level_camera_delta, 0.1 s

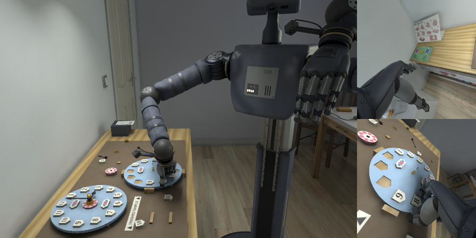R -76 570 927, -1 100 -1, 3 1 100, 20, tips 17 23 107, 17 71 108, 7 45 63, -10 43 56, -22 42 51. L 274 151 513, 0 100 0, 66 0 75, 96, tips 15 12 123, 21 -106 124, 4 -106 125, -12 -107 122, -28 -104 102. Base. Camera 607, -1 30 95, 100 2 0

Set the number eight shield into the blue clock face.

R499486500500504500501t500500501i499501500m500499503r500498502l500499502 L500500500 B500500500
